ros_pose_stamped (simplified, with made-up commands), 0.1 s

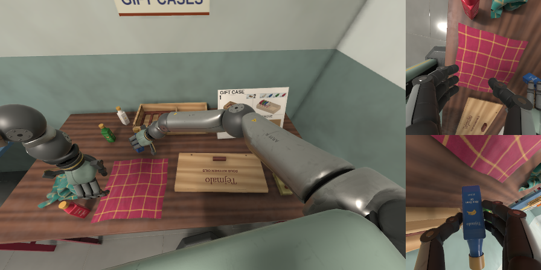R 668 221 905, 39 58 -71, -55 77 32, 32, tips 0 -26 144, 23 24 146, 0 24 146, -23 24 146. L 410 304 1014, -1 0 -100, 100 -1 -1, 56, tips 0 38 145, 23 -36 146, 0 -36 146, -23 -36 146. Base. Head -12 50. Camera 131 -11 1533, 63 -14 -77, -21 -98 0
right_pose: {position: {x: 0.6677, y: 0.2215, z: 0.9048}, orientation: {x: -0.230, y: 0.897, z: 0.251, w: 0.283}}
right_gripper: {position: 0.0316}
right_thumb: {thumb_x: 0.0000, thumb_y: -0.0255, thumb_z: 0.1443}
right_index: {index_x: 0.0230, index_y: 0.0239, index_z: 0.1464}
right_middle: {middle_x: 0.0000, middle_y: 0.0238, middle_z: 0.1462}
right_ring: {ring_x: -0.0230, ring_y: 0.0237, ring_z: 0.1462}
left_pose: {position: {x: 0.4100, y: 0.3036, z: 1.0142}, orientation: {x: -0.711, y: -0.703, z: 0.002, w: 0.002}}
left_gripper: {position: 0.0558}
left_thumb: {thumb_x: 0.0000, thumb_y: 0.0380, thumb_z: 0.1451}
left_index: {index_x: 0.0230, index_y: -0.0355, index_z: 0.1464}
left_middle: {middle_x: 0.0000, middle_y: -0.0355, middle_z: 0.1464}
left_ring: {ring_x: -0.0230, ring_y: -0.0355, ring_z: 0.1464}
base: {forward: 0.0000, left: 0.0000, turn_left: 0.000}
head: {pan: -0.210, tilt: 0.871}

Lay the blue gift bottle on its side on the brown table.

right_pose: {position: {x: 0.6503, y: 0.1738, z: 0.9104}, orientation: {x: -0.133, y: 0.920, z: 0.277, w: 0.244}}
right_gripper: {position: 0.0169}
right_thumb: {thumb_x: 0.0000, thumb_y: -0.0083, thumb_z: 0.1389}
right_index: {index_x: 0.0230, index_y: 0.0144, index_z: 0.1439}
right_middle: {middle_x: 0.0000, middle_y: 0.0144, middle_z: 0.1438}
right_ring: {ring_x: -0.0230, ring_y: 0.0145, ring_z: 0.1440}
left_pose: {position: {x: 0.4100, y: 0.3020, z: 1.0147}, orientation: {x: -0.711, y: -0.703, z: 0.001, w: 0.003}}
left_gripper: {position: 0.0553}
left_thumb: {thumb_x: 0.0000, thumb_y: 0.0380, thumb_z: 0.1452}
left_index: {index_x: 0.0230, index_y: -0.0359, index_z: 0.1465}
left_middle: {middle_x: 0.0000, middle_y: -0.0359, middle_z: 0.1465}
left_ring: {ring_x: -0.0230, ring_y: -0.0359, ring_z: 0.1465}
